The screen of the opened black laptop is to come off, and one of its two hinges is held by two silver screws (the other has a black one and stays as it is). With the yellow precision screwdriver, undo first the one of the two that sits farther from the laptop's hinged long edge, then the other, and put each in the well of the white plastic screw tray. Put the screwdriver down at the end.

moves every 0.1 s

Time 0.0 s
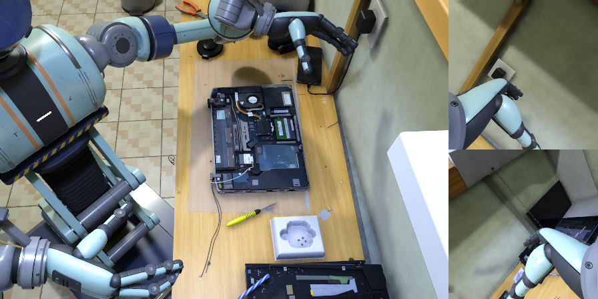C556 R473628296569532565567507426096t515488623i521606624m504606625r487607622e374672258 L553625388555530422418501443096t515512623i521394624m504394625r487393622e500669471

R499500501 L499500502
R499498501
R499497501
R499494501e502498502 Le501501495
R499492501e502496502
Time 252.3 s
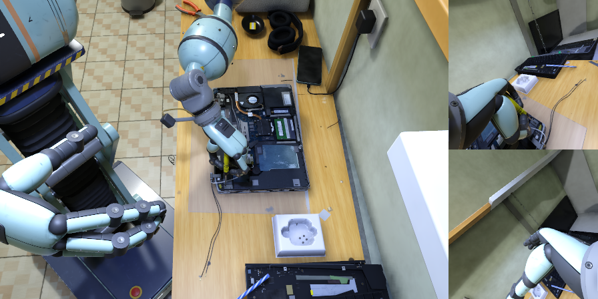C556 R473579296569532565567507426096t515488623i521606624m504606625r487607622e372623258 L503685356499598480419511557006t517469606i518438608m506457574r490460566e498634464

L502499499499538500500
L503499498499534500500
L503499498499531500500
L502498499499527501500
L501498499499525501500
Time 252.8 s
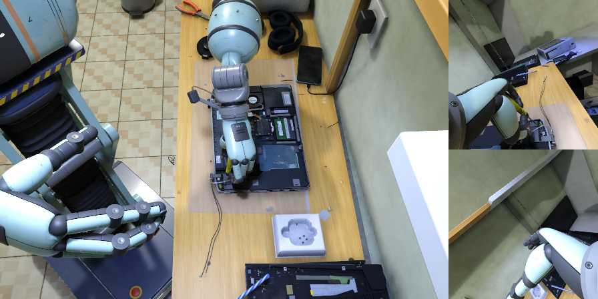C556 R473579296569532565567507426096t515488623i521606624m504606625r487607622e372623258 L504685355487598484468511594006t517469606i518438608m506457574r490460566e501621468

L500499498499524500500
L500499498500525500500
L499499498500526500500
L498499497500526500500
L498498497500528500500e508522469
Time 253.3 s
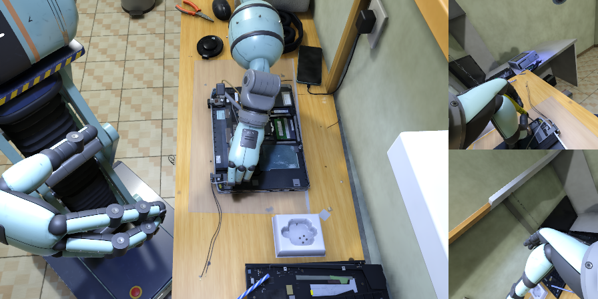C556 R473579296569532565567507426096t515488623i521606624m504606625r487607622e372623258 L505685354482598491514512598006t517469606i518438608m506457574r490460566e505621462

L498498497500535500500
L497499497499539500500
L498498497499527500500
hold
hold
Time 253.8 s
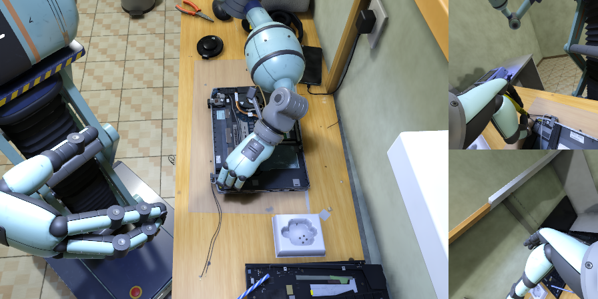C556 R473579295569532565567507426096t515488623i521606624m504606625r487607622e372623258 L504685352479598500559512580006t517469606i518438608m506457574r490460566e508628448

hold
hold
L499499501500500500500
hold
L499500500
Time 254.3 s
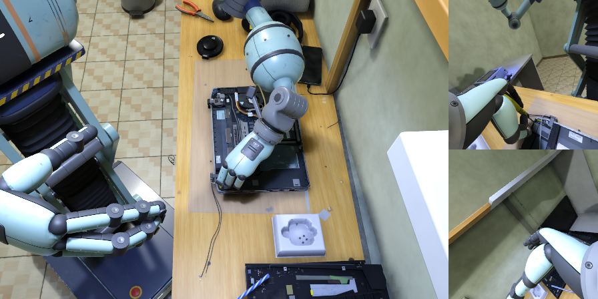C556 R473579296569532565567507426096t515488623i521606624m504606625r487607622e372623258 L504685352479598501559512580006t517469606i518438608m506457574r490460566e508628448

L499501501
hold
L499501501t500498500i500502500
Lt500495500i500505500
hold
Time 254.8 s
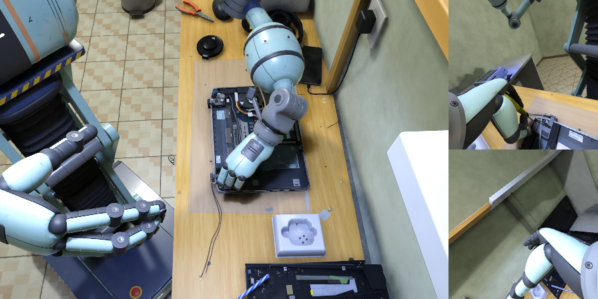C556 R473579296569532565567507426096t515488623i521606624m504606625r487607622e372623258 L504685352479598501559512580005t517468606i518438608m506457574r490460566e508628448

Lt500501500i501505500
Li501505500
L498500501i501505500
Lt500499499i500501499
Lt500496498i500502498m500500499r500500499
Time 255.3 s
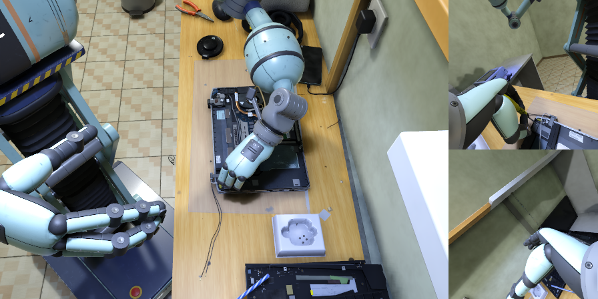C556 R473579296569532565567507426096t515488623i521606624m504606625r487607622e372623258 L504685352479598501559512580002t517468606i519445608m506457574r490460566e508628448

L499501501t501493497i501503497m500500497r500500497
Li501505497
L499501501m500500497r500500497
Lm500500497r500500497
L498501501m500500497
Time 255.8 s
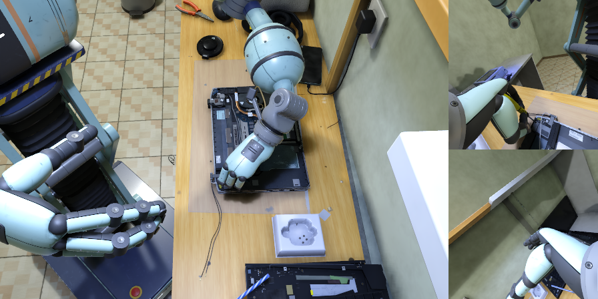C556 R473579296569532565567507426096t515488623i521606624m504606625r487607622e372623258 L504686352479598501559512580000t518466606i519445608m506457570r490460562e508628448

Lm500500497r500500497
L497501501500500499500
L494501501500500494500m500500497r500499497
L491501501500500488500
L489501502500500486500
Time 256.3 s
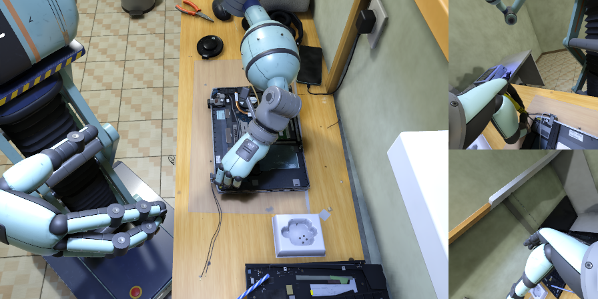C556 R473579296569532565567507426096t515488623i521606624m504606625r487607622e372623258 L503686352488599501560507580000t518466606i519445608m506457566r490459558e508627450

L490501502500496487500m500499497r500499499
L495502502500481493500
L499502501500467498500
L500502502500461499500m500499499r500499499
L500502502500460500500
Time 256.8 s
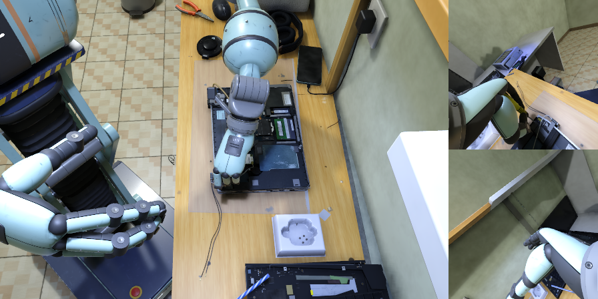C556 R473579296569532565567507426096t515488623i521606624m504606625r487607622e372623258 L502685352500600501531499595001t518466606i519445608m506456563r490458557e506624458

L500501501500459500500
L501501502500459500500
L501502502499460500500
L500502502499460499500
L500501502500459499500
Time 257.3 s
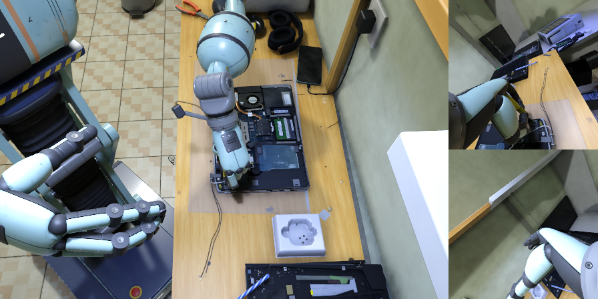C556 R473579296569532565567507426096t515488623i521606624m504606625r487607622e372623258 L503685353500600500457500590001t518466606i519444608m506455563r490457556e502631458

L500501502500459500500
L500501502500460499500
L500501502500460499500
L500501502500459499500
L498501503498466498500
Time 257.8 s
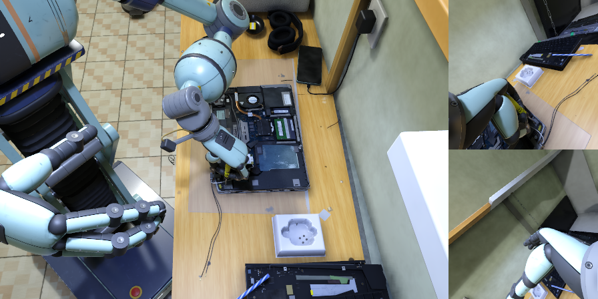C556 R473579296569532565567507426096t515488623i521606624m504606625r487607622e373623258 L503685354499600500404499528001t517466606i519444608m506455563r490457556e498648442

L497501506493482496500
L496502508489494494500
L495502509488499493500
L496502508489500494500t500497499i500503499
L498501504t500499500i500501500
